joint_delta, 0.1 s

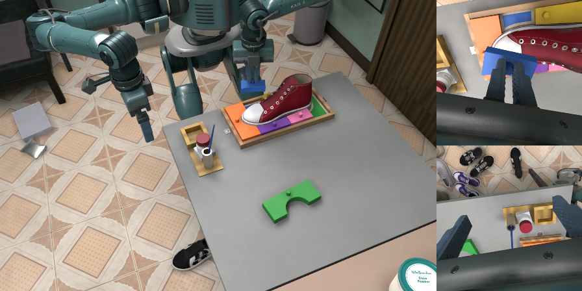R joints 119 62 -102 95 -75 102 -61, 449 -351 981, 0 0 -100, -100 -7 0, 110. L joints 110 17 -97 112 107 -82 71, 338 1 899, 0 0 -100, 38 93 0, 11. Torso joints 270. Base. Camera 1120 -373 1647, -60 19 -77, 37 93 -6

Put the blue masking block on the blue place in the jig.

L511509482554501527689489 B500500500
